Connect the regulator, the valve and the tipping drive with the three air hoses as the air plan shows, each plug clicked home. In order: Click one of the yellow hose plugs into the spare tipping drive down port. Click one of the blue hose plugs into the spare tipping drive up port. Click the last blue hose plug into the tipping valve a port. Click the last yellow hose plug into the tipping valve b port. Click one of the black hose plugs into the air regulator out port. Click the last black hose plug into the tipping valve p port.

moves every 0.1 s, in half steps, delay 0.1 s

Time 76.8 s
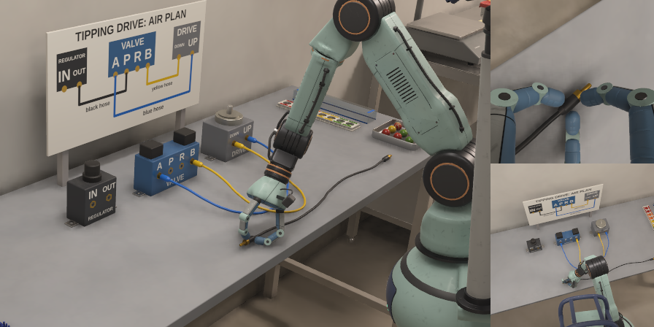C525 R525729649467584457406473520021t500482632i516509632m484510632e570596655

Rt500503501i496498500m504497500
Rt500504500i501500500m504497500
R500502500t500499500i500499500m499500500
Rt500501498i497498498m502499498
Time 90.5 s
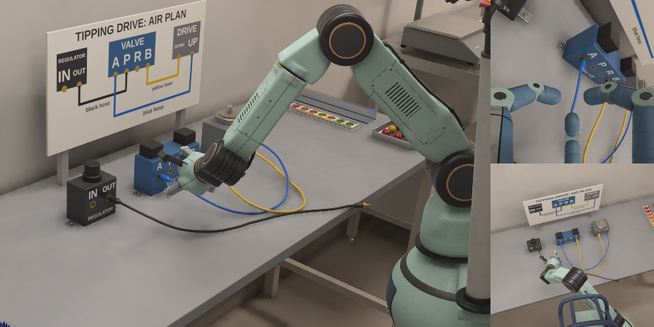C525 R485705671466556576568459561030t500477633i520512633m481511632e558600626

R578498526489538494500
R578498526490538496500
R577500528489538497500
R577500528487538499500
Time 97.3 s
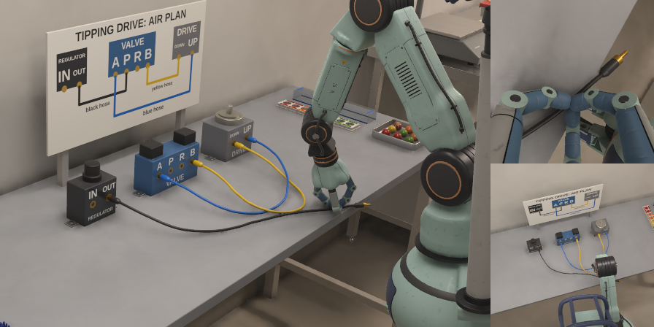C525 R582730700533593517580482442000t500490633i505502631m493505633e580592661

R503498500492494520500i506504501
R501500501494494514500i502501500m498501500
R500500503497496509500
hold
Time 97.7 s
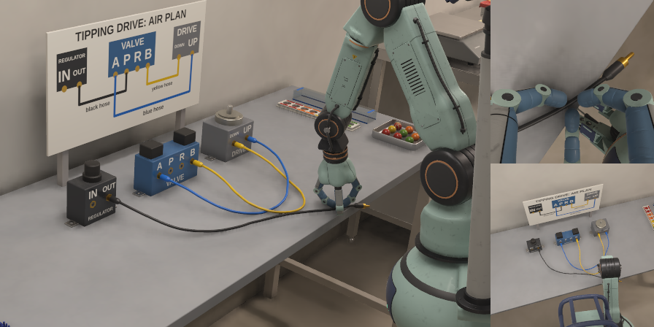C525 R582730700520597513584490446015t500484633i514508633m486508633e585589662

hold
hold
hold
R501502499t500505500i496498500m504498500
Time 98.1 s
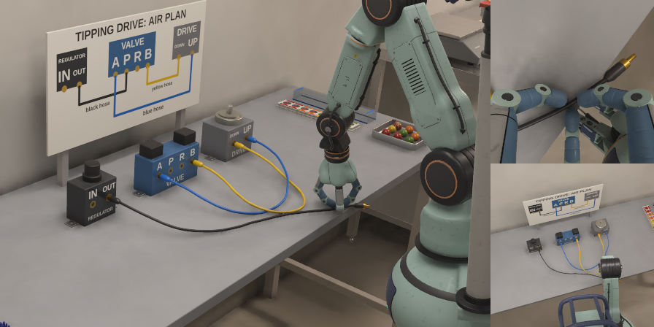C525 R582730701518598513584491447016t500484633i513508632m486508633e586589662

R501504499
R500506500t500505500i496498500m504498500
R500508500t500505500i500500501m504497500
Rt500505500m504497500
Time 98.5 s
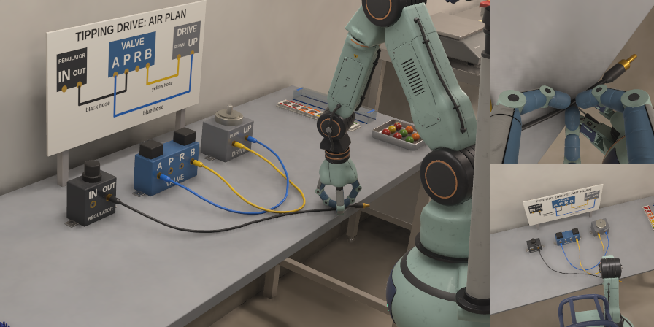C525 R582730700518597513584491447008t500489633i512507632m490506632e586589662

Rt500505500i500501501m504498500
Rt500506500m500499500
Rt500502498i498499499m502498498
R500508500t500504496i495497497m506496496
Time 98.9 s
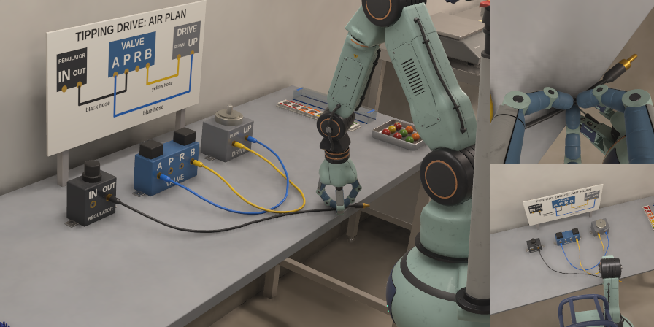C525 R582730700518598513585492447006t500493634i512508632m491507633e586589662

Rt500506495i492495495m509494494
Rm509494495
Rt500508495i490494495m510493494
R500504500t500509493i488493492m512492491
R500502500t500510493m513492491
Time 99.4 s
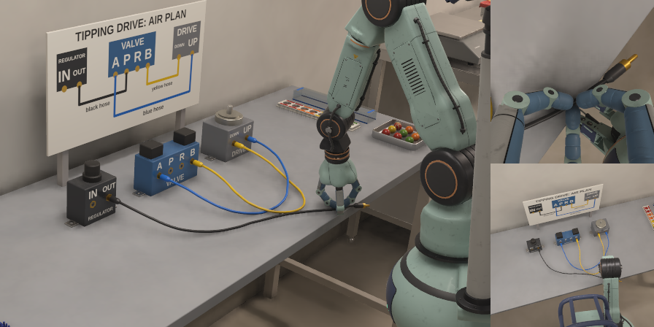C525 R582730700518598513584491447006t500492633i512507632m491506633e586589662

hold
R500498500i494496496
R500490500
R500482500499500499500t500508494i495497497m511492492
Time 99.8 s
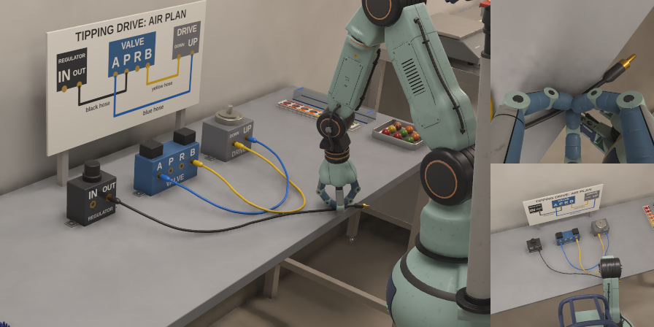C525 R582730700518598513584491447001t500493633i506504629m491506633e586589662

R500474500499500496500t500506496i499499499m508494495
R499470501499500496500t500505496m507495495
R499472499i499499499
R499478499499500499500t500506496m507495495
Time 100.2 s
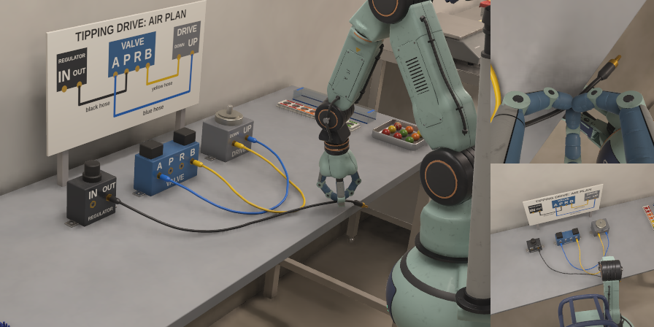C525 R582724700520597512584489447002t500492634i507504630m491506633e588586659

R500488500
hold
hold
hold
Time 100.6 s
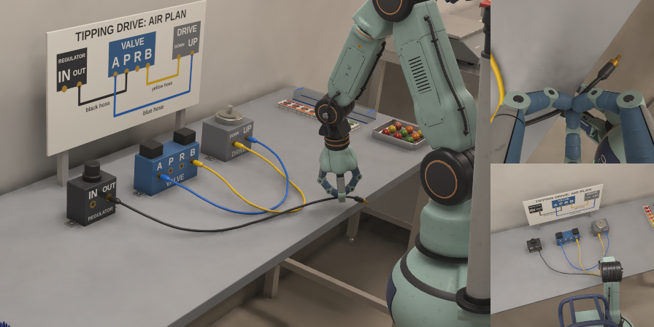C525 R582722700521597512584488447002t500492634i507504630m491506633e590585657

hold
hold
hold
R500490500501500496500
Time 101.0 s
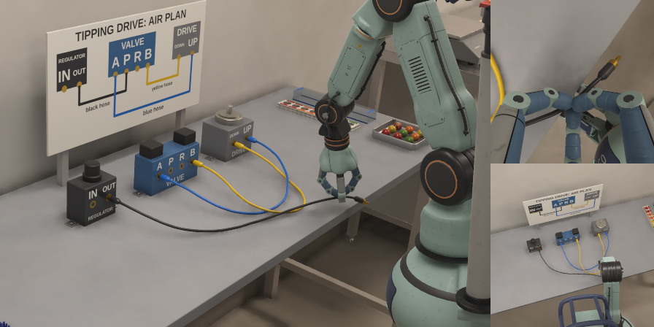C525 R582722700521597512584488447002t500492634i507504630m491506633e590585657

R497480503504496490500
R493476510507488490500
R489482517507480490500
R489490520506476491500
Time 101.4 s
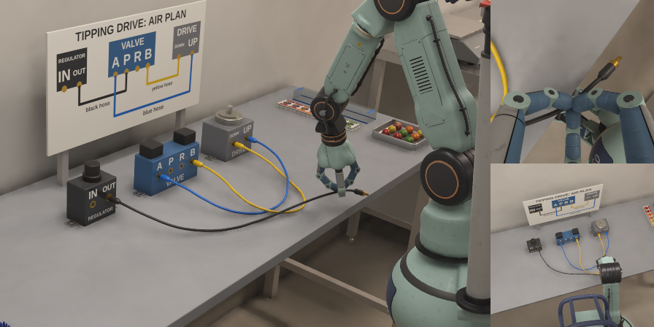C525 R581718702525595516587485452002t500492634i507504630m491506633e590584654

R486498520503474494500
R486506520504474496500
R486512520504474496500
R489520517503478497500
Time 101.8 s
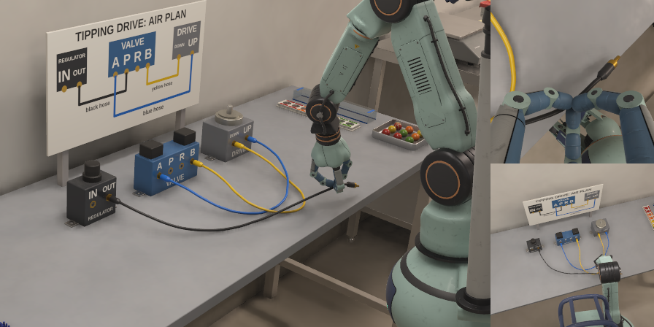C525 R578718707526593524594482470002t500492634i507504630m491506633e588584655

R492528511504484499500
R496534504503490500500
R497534500
R499528499
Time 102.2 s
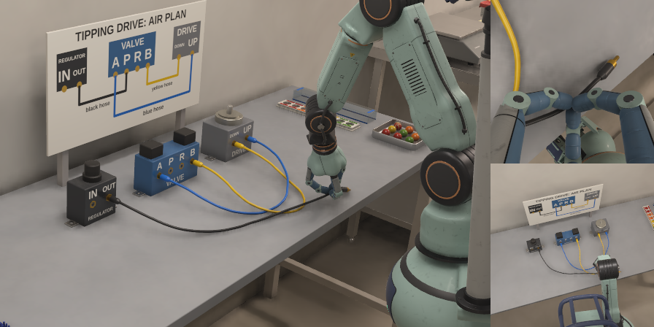C525 R576724709524593528596481479002t500493634i507504630m491506633e584588658

R500524500
R500514500
hold
hold
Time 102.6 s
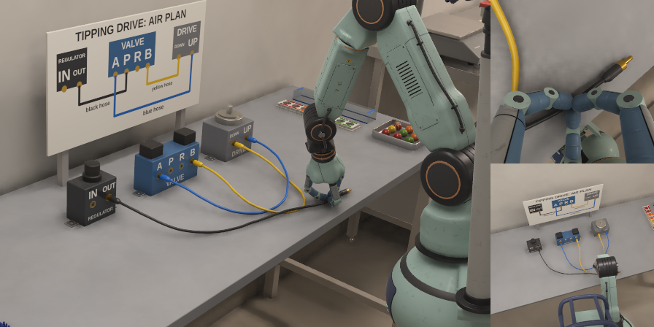C525 R576729709524593529596481479002t500493634i507504630m491506633e581591661

hold
Rt500504496i500499499m506495496
Rt500497498i505502501m500499498
Rt500488499i510506502m492503499
Rt500485500i512507502m489505499
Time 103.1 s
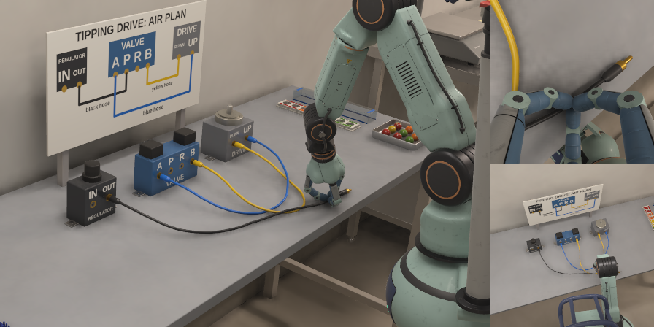C525 R576729709524593529596482479002t500492633i508504630m491506633e581591661

Rt500487500i509506502m489506500
Rt500494500m494504501
hold
hold
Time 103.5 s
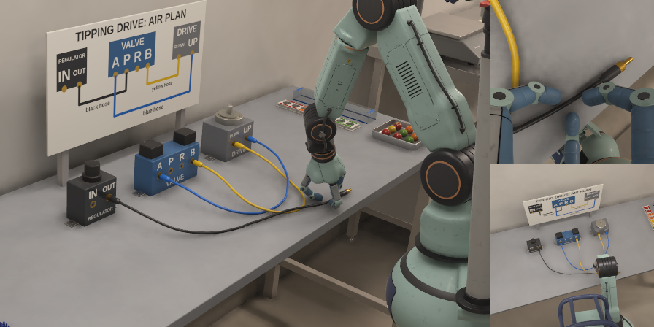C525 R576729709524593529596482479029t500477633i519511632m481511632e581591661

Ri501500500
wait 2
R500502500
R501498501
R503488503
R507480507503500497500
R514476514507500493500
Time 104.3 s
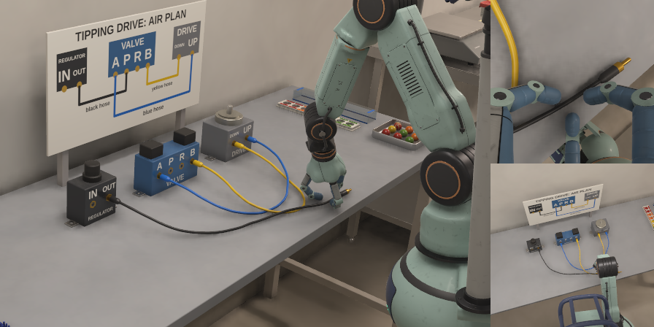C525 R576728709524593529596482479030t500477633i520511633m480512633e582590661

R520476520511500489500
R523482522517500486500
R520486522517500486500
R514490517513498490500
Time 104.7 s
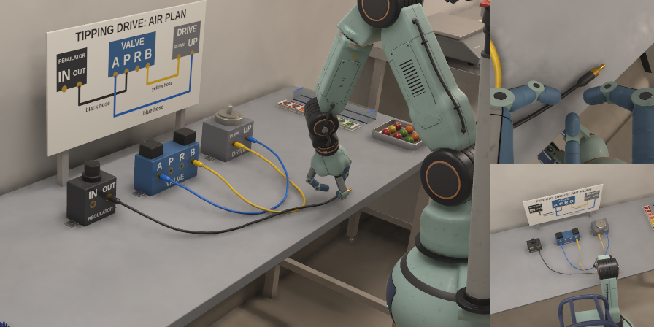C525 R580723712529589534595477478030t500477633i520512633m480512633e583589659

R509494508508498494500
R504498504
hold
hold
